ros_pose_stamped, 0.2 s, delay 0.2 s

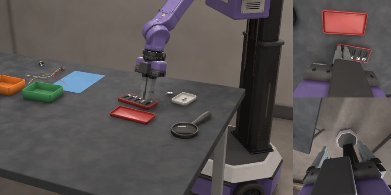R 422 40 309, 0 0 -100, 0 -100 0, 94. L 608 536 46, 20 17 -97, 64 -77 0, 9. Camera 943 1837 628, -23 -89 -40, -97 25 0
right_pose: {position: {x: 0.4222, y: 0.0396, z: 0.3092}, orientation: {x: 1.000, y: 0.000, z: 0.000, w: 0.000}}
right_gripper: {position: 0.0940}
left_pose: {position: {x: 0.6075, y: 0.5362, z: 0.0456}, orientation: {x: -0.933, y: -0.334, z: -0.123, w: 0.044}}
left_gripper: {position: 0.0086}

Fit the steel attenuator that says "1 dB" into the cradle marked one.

right_pose: {position: {x: 0.4223, y: 0.0397, z: 0.3092}, orientation: {x: 1.000, y: 0.000, z: 0.000, w: 0.000}}
left_pose: {position: {x: 0.6075, y: 0.5365, z: 0.0272}, orientation: {x: -0.933, y: -0.335, z: -0.123, w: 0.044}}
left_gripper: {position: 0.0084}
